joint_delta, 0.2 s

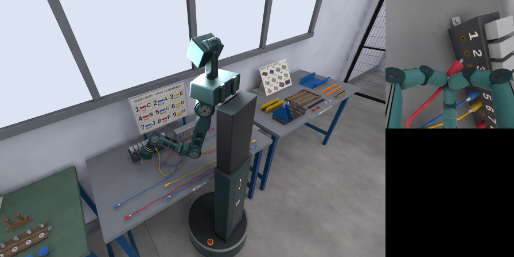R joints -39 8 115 18 -90 91, 444 267 81, 63 2 -78, 41 -86 31, 4, tips 0 -13 136, 6 4 133, -9 5 136. Torso joints 718. Base. Camera -491 653 1030, 57 -55 -62, -73 -68 -8

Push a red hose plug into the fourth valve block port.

R466470530421535593496t500502499i500499500m504497497 B500500500
